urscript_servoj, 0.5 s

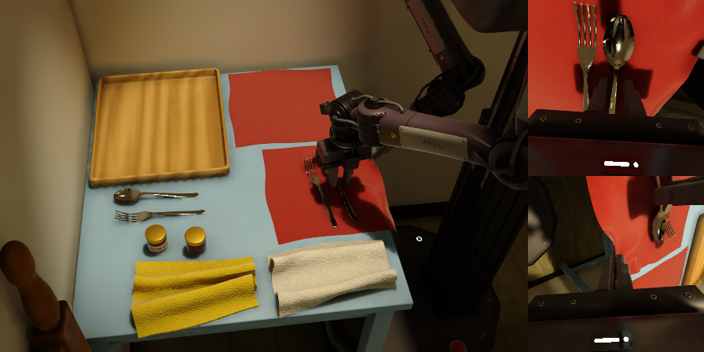R joints 9 21 -122 77 75 -51 -32, 171 -84 22, 64 0 -77, 77 0 64, 2. L joints -4 9 -50 83 -10 -73 -18, 272 -5 31, 0 0 -100, -98 -20 0, 23. Torso joints 943. Base. Camera 546 841 1039, -8 -65 -75, -99 12 0
servoj([0.1500, 0.3702, -2.1350, 1.3424, 1.3071, -0.8912, -0.5592]) # right
rq_move(251) # right
servoj([-0.0749, 0.1645, -0.8644, 1.4468, -0.1761, -1.2687, -0.3222]) # left
rq_move(202) # left
set_torso([0.943])
set_base([0.000, 0.000, 0.0000])

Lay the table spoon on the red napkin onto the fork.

servoj([0.1493, 0.3695, -2.1355, 1.3411, 1.3088, -0.8907, -0.5599]) # right
rq_move(247) # right
servoj([-0.0604, 0.1567, -0.8742, 1.3977, -0.1689, -1.2325, -0.3222]) # left
set_base([0.000, 0.000, -0.0001])
